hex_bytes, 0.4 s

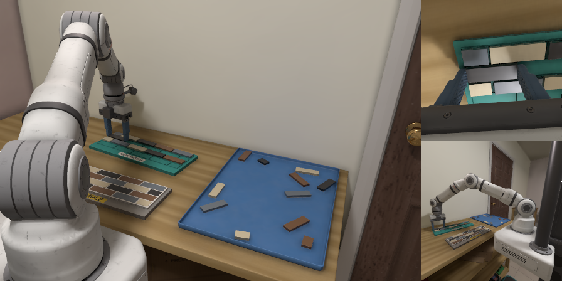R -314 521 1152, 0 100 0, 87 0 -49, 70. Base. Camera 549, 2 42 91, 100 -4 0

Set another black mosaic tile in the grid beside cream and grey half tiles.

80180780480D8007F03A3800800800
